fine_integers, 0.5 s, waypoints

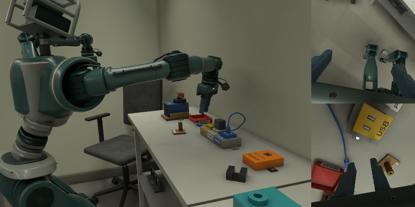R 569 -316 100, -4 22 -97, -98 -18 0, 28. L 347 273 243, 0 0 -100, 0 -100 0, 110. Base. Camera -327 -1000 364, 65 73 -20, 74 -67 -6
56943,-31570,10026,-22955,19128,2630,2761,34665,27296,24349,31414,2,9,11000,0,0,0

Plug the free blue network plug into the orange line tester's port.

60504,-27058,8349,-18264,19607,5341,2761,34660,27296,24347,31412,2,5,11000,-1,-1,0
